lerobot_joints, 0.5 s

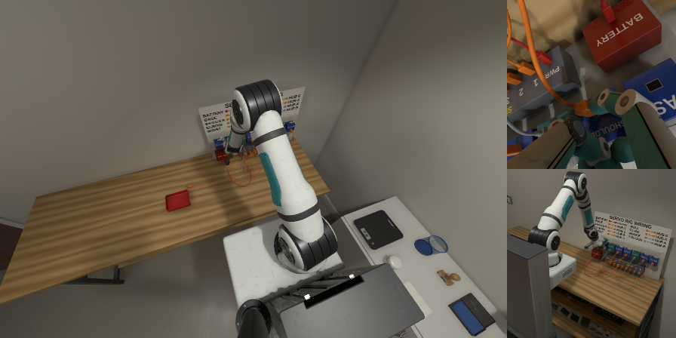R joints -8 46 107 31 -16 -28, 718 57 163, 66 -5 -75, 76 6 65, 35, tips 0 28 100, 10 -4 144, 16 19 107, -16 18 107, -16 -5 147. Torso joints 875. Camera 9 164 949, 53 -19 -83, -33 -95 0
{"j1.pos": -8.0, "j2.pos": 46.3, "j3.pos": 107.2, "j4.pos": 31.3, "j5.pos": -16.2, "j6.pos": -27.8, "grip.pos": 22, "thumb_x.pos": 0.0, "thumb_y.pos": 28.2, "thumb_z.pos": 99.8, "index_x.pos": 10.0, "index_y.pos": -4.5, "index_z.pos": 144.2, "middle_x.pos": 15.8, "middle_y.pos": 19.2, "middle_z.pos": 106.8, "ring_x.pos": -15.7, "ring_y.pos": 17.5, "ring_z.pos": 106.6, "little_x.pos": -15.8, "little_y.pos": -4.8, "little_z.pos": 147.1, "t1.pos": 874.8}

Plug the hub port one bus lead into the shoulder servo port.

{"j1.pos": -7.5, "j2.pos": 46.1, "j3.pos": 108.3, "j4.pos": 24.9, "j5.pos": -16.5, "j6.pos": -20.8, "grip.pos": 22, "thumb_x.pos": 0.0, "thumb_y.pos": 28.2, "thumb_z.pos": 99.7, "index_x.pos": -0.7, "index_y.pos": -0.8, "index_z.pos": 137.8, "middle_x.pos": 15.8, "middle_y.pos": 19.6, "middle_z.pos": 106.8, "ring_x.pos": -15.4, "ring_y.pos": 18.5, "ring_z.pos": 106.7, "little_x.pos": -2.9, "little_y.pos": -1.9, "little_z.pos": 141.1, "t1.pos": 874.8}
